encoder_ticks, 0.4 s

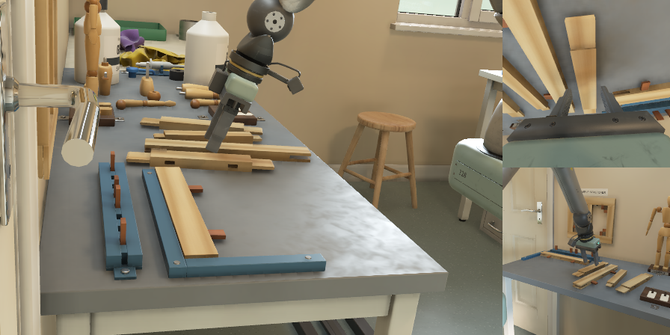R joints 20 32 8 112 -10 15 4, 578 -122 829, 34 -6 -94, 15 99 0, 54. Torso joints 457. Camera 799 856 1121, -27 -91 -32, -96 26 9
2270,2415,2135,3326,1937,2223,2094,54,457

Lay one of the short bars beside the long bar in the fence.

2267,2424,2133,3323,1935,2216,2096,54,457
